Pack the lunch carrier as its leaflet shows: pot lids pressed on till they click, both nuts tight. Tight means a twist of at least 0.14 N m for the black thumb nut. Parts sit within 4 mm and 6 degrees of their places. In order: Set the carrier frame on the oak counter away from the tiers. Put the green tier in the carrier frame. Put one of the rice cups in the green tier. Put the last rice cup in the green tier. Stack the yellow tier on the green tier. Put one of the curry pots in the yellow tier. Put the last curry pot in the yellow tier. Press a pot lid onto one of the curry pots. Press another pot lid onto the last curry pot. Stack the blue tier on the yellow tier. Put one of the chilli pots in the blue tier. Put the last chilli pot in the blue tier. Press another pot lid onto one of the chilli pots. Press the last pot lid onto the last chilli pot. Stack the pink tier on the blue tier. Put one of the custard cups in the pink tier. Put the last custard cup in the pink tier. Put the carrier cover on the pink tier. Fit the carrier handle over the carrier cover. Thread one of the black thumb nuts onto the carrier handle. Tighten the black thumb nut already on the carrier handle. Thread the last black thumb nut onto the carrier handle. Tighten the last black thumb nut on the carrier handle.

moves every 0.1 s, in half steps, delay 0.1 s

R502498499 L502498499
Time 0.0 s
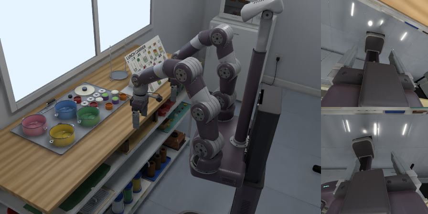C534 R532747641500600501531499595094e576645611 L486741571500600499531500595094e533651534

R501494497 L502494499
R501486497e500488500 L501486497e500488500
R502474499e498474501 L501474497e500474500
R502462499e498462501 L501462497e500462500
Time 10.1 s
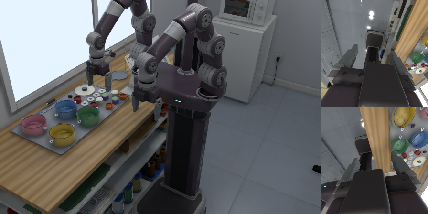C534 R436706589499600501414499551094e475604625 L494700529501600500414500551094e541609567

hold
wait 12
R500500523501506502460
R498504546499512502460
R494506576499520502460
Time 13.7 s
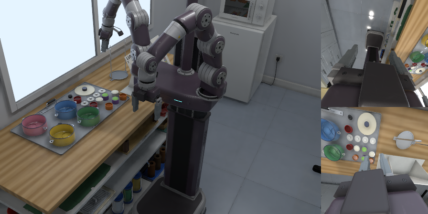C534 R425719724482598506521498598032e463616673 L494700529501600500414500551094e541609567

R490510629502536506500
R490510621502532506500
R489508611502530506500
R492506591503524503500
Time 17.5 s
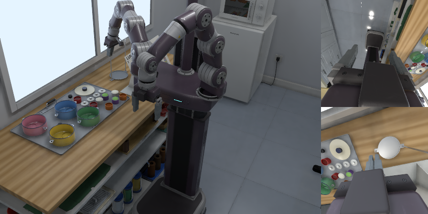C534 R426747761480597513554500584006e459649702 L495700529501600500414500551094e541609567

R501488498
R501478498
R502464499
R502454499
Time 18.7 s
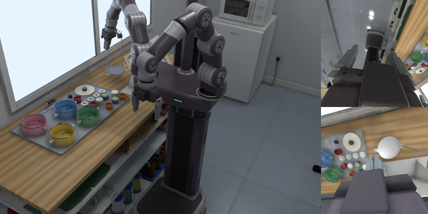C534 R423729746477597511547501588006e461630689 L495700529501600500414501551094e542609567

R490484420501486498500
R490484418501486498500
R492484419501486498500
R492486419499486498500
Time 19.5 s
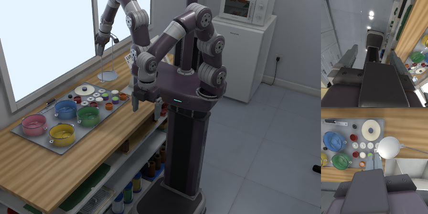C534 R418724712476597507529501596006e461617670 L494700529501600500414501551094e541609567

R501490421502486499500e502476462 Le500502500
R505492420501488498500
R505492420499488498500
R507494419500486500500
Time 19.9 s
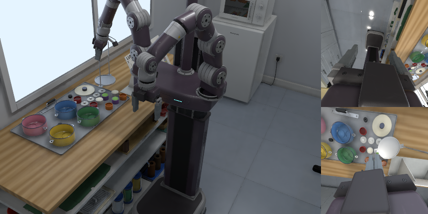C534 R417723695476597505520500598006e462612661 L494700529501600500414500551094e542609567

R509494421502486499500
R511496420501488498500
R509496421501488498500
R511496420502488499500
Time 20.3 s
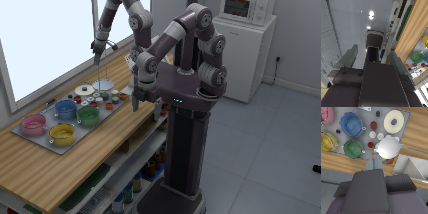C534 R418722678476597502510500599006e464609653 L494700529501600500414500551094e542609567

R511496422502486499500
R513496420500486500500
R513498422501488498500
R513498422501488498500
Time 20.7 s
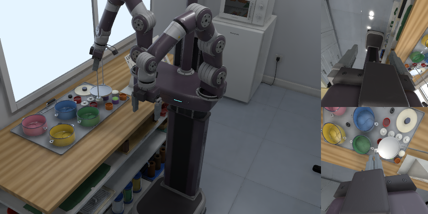C534 R419722661475597500501501600006e467607645 L494700529501600500414501551094e542609567

R511498422500488500500
R512496424500488500500
R514498425502486499500e506496476
R514500423502486499500e506500476
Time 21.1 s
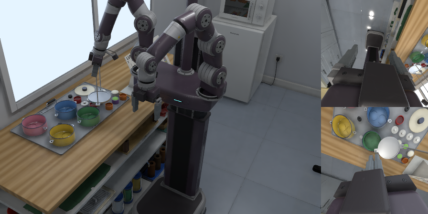C534 R420722644475597497493501600006e469606639 L494700529501600500414501551094e541609567

R512498424502488499500e506502476
R512498424504488499500e502502477
R512498424502486499500e502504477 Le498494499
R512496424502486501500e502504477
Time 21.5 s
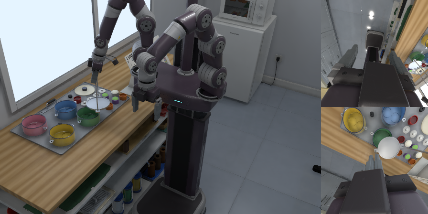C534 R422722627476597495484501599006e470606634 L494700529501600500414500551094e542610567

R511494426502486501500e498504478
R509494429502486499500
R510496423500488500500
R507496428504488501500
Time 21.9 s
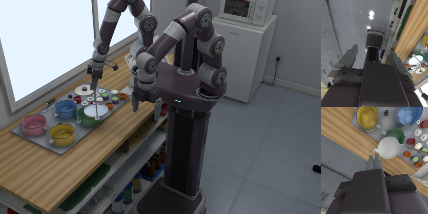C534 R424723610477597492474502597006e470606628 L494700529501600500414501551094e541609567

R506498426503486503500
R508500423501486502500
R506500424502488501500
R505500422502488501500
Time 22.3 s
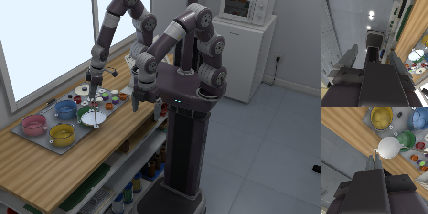C534 R425724593478597491466501594006e468609622 L494700529501600500414500551094e541609567

R505504422501488502500
R506506424501488502500
R504506424502488501500
R502506425502488501500
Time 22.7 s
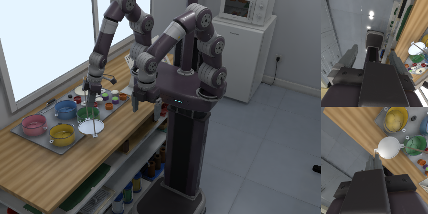C534 R426725577479597489458501591006e465612612 L494700529501600500414500551094e541609567

R503506431501490502500
R502506439501492504500
R503504451502492501500
R502502462502494501500
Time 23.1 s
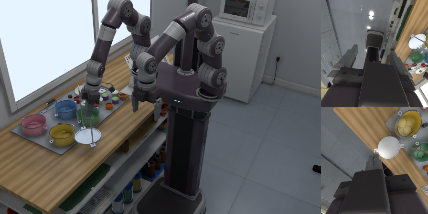C534 R425728561479597487452501588006e463616603 L494700528501600500414500551094e541609567

R503500472501496502500
R502498485
R502496493502498501500
hold
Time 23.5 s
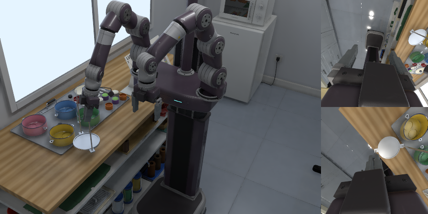C534 R426729555480597486449502586006e462619599 L494700529501600500414500551094e542609567

hold
R503494503504500501500
hold
hold
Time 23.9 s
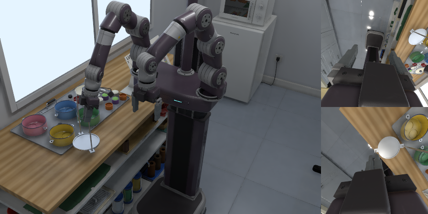C534 R425729554480597487449501586006e462619599 L494700529501600500414500551094e542609567

hold
hold
R504494505
R504494505
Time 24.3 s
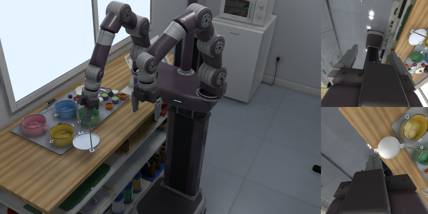C534 R425729554480597488449500586006e462619599 L494700529501600500414500551094e542609567

hold
R504494505505500503500
hold
hold
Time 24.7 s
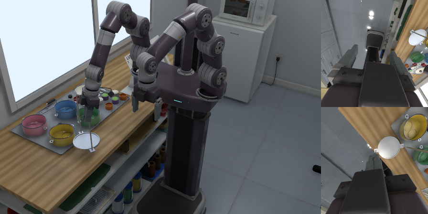C534 R426729555479597488449500586006e462619599 L494700529501600500414500551094e542609567

R502502501
R505508503502500501500
R507516502
R507520502
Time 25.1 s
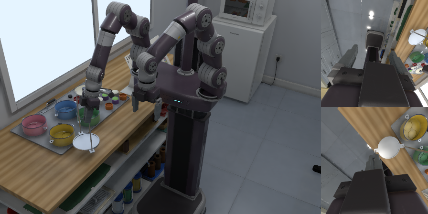C534 R426731555479597487449500586006e462620598 L494700529501600500414500551094e542609567

R506528500
R506536500502502499500
R504536501
R504534505504500501500
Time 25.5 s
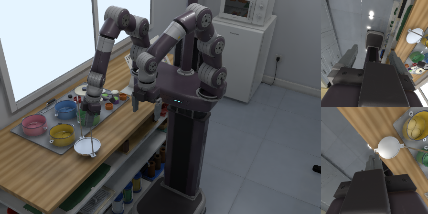C534 R427738554479597486449501586006e460624595 L494700529501600500414500551094e542609567

R503526503
R505520503
R504512505
R501506504
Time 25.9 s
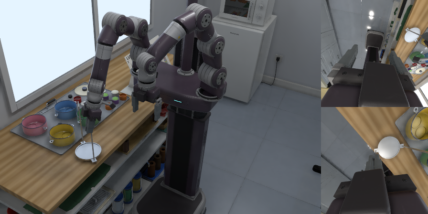C534 R427745554480597487449501586006e458629592 L494700529501600500414500551094e542609567

hold
hold
hold
R502498501
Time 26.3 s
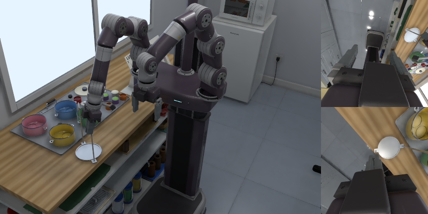C534 R427747555480597487449501586006e458630591 L494700529501600500414500551094e542609567

R502502501
hold
hold
hold
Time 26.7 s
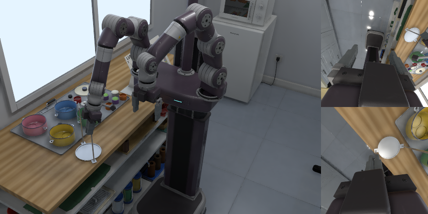C534 R427747554479597488449500586006e458631591 L495700528501600500414500551094e542609567

R501496502502500501500
hold
hold
hold
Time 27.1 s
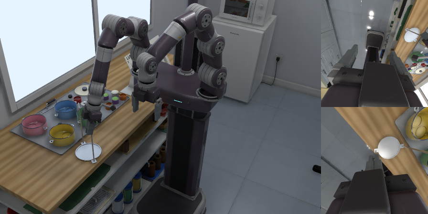C534 R427747554479597488449500586006e458631591 L494700529501600500414500551094e542609567

R502494501
hold
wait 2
R503494503502500501518
R502498501500500500500
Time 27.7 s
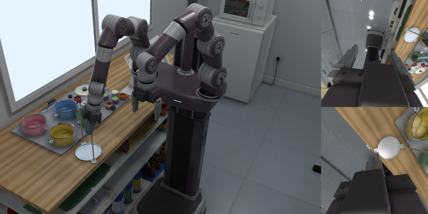C534 R427747554479597488449500586006e458631591 L494700529501600500414500551094e542609567

hold
R501496504504500493500
R500488508511500480500
R502484506515500471500
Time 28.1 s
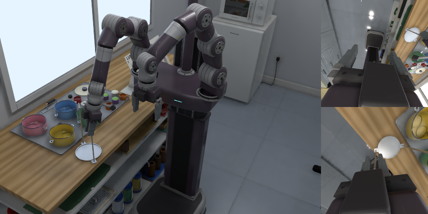C534 R427746555483598490449500586024e455629589 L495700529501600500414500551094e541609567

R502484499515500471500
R487484489511500478500
R463488479
R438492494501496498500
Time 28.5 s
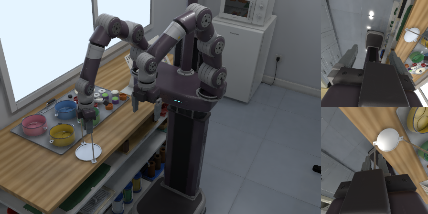C534 R426744554500600499449501586024e451630589 L494700529501600500414500551094e542609567

R419496529500490500500
R412498564498488501500
R412500587499486502500
R415500596501484502500
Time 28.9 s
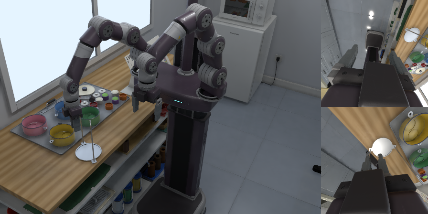C534 R410743559502600499445502583024e442633592 L494700528501600500414500551094e542609567

R416498600501484504500
R425504604501482504500
R440512612501480504500
R472524614502480501500
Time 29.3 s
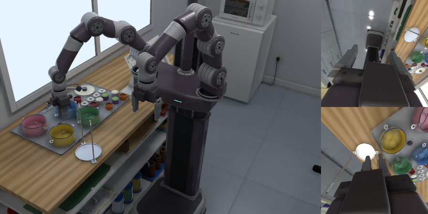C534 R392743580501600499435502576024e432634604 L494700529501600500414500551094e542609567

R508538616502480501500
R541546609501480504500
R568552595501482504500
R582554587502484501500e489506534 Le498502499
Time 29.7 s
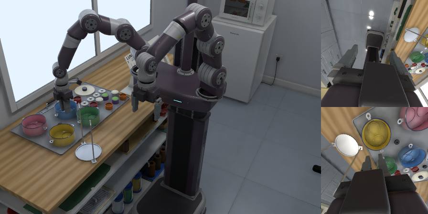C534 R392751604501600499424502565024e428635616 L494700529501600500414500551094e542609567

R588556583502484501500
R582554579502484501500
R577548574502486501500
R568540564502488499500e516532541 Le500498500
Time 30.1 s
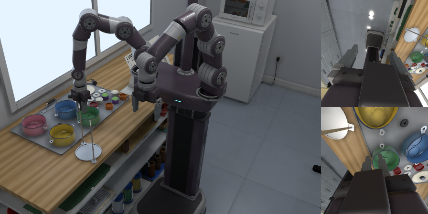C534 R408763621500600499417501555024e425638624 L494700529501600501414500551094e541609567

R558532550500490500500e536532540 Le500496500
R545522535500492500500e533524530 Le499498496
R529514523e520514519 Le499498498
R516508512500498500500e507508509
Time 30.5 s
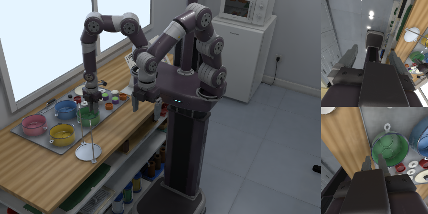C534 R420771632501600500413501549024e430644632 L494700529501600500414500551094e541609566

Re499502502
hold
hold
hold
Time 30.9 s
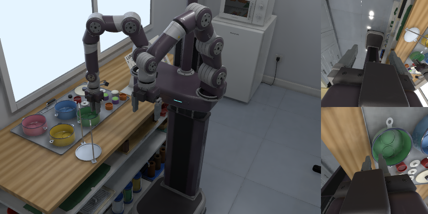C534 R421772633501600500412501548024e431645633 L494700529501600500414500551094e541609566

hold
hold
R504498499
hold
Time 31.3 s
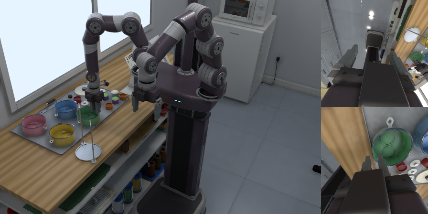C534 R422772633501600500412501548024e431645633 L494700529501600500414500551094e541609566

hold
R502500499
R505510496e510514497 Le498500501
R509524495501500502500e511526495 Le499500498
R509538495e507540496 Le499500498
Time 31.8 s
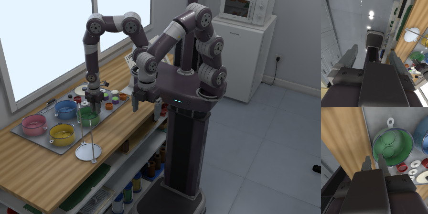C534 R422774632501600500412501548024e433648633 L494700529501600500414500551094e541609566

R507544496e503546497 Le499500498
R504542499e504544499 Le499500498
R502534501e502536499 Le499500498
R502522501e499524498
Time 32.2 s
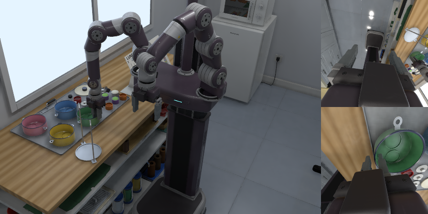C534 R423782632500600500412500548024e433656632 L494700529501600500414500551094e541609566

R502512499e502514499 Le501500502
R502506499
hold
hold
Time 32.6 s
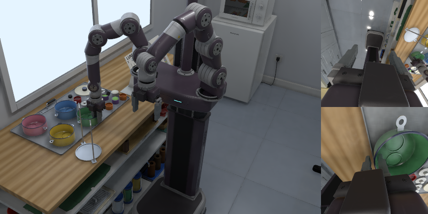C534 R423786632500600500412500548024e433659632 L494700529501600500414500551094e541609566

hold
R502496501501500502476e508500500
Re509500502
R504498501500500500500
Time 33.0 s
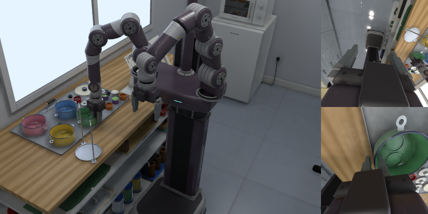C534 R423786632499600500412499548010e433659632 L494700529501600500414500551094e541609566

R502498499
R502486499
R502466499e519472501
R504442499e538452504
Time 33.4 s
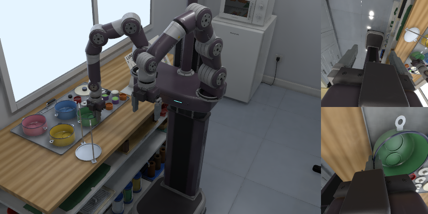C534 R423784632500600500412500548007e434659632 L494700529501600500414500551094e541609567

R506422498
R515410486500492500500
R528408465500480500500
R537412446500472500500e550422470 Le500502500
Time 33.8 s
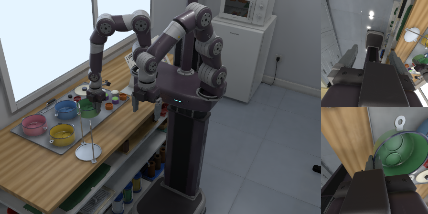C534 R425768629499600500410499544007e443645632 L494700529501600500414500551094e541608566

R546418433499466498500e539424460 Le500504500
R550422426499462498500e538426458 Le501504502
R552424425499462498500e543430461 Le504502501
R554422425497462497500e547432468 Le502502501
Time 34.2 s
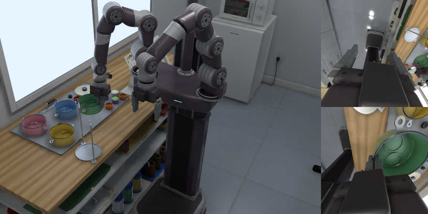C534 R433750615498600501402498521007e453628624 L494700529501600500414501551094e541609566

R554422427497462497500e552436477 Le500504500
R552422427499462498500e556444484 Le500504500
R548424426499462498500
R534430428497462497500
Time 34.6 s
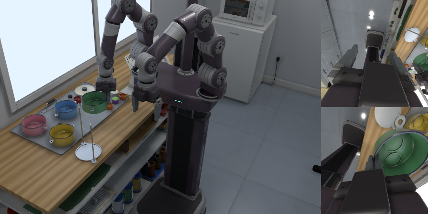C534 R444734599498600501400499493007e465614619 L494700529501600500414501551094e541610567

R515440436497462497500
R488452443499464498500e511494501 Le497492497
R463464448499464498500
R449478458498468501500
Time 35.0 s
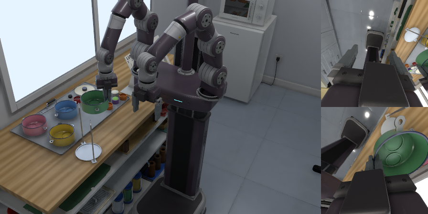C534 R444722586500600501406500466007e473610619 L495700529501600500414500551094e541609567

R448488471499474502500
R460492484499484502500
R477496492499490502500
R489496497
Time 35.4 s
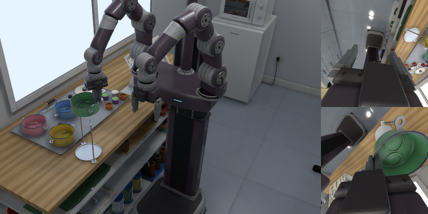C534 R434720580501600500413501451007e467612615 L494700528501600500414500551094e541609566

hold
hold
hold
R497508503498500501500
